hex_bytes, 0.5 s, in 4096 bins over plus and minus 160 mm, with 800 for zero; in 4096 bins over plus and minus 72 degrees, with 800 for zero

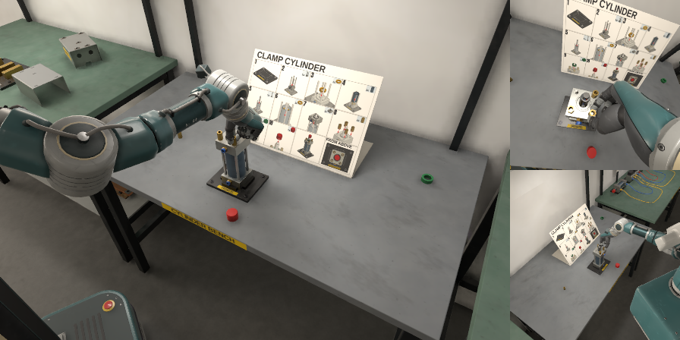R -86 580 761, -36 93 9, 71 21 68, 1, tips 14 35 124, 17 58 125, 6 43 70, -10 40 62, -21 39 56. Base. Camera 771, -4 67 74, 100 6 0

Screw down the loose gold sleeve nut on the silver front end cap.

8077EB802639930D3FFFF80C7F78048047F37FA8038027CA8078047D87F58087E4800800800
